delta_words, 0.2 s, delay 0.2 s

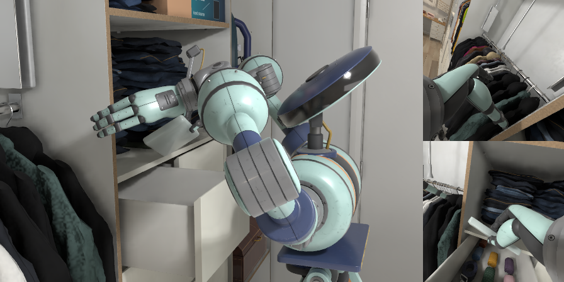R -54 182 1200, -52 82 -26, -84 -43 32, 2, tips 16 38 124, 21 55 125, 5 55 125, -12 53 121. L -189 130 994, -77 41 49, 54 -1 84, 96, tips 15 12 123, 21 -106 124, 4 -106 125, -13 -107 122. Camera 291, 0 18 98, 100 1 0

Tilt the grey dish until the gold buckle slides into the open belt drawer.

R left 4 down 38 away 7 tipnear 13 cw 1 tipright 8 close 2t502534483i498477488m500497499r501495498 L right 0
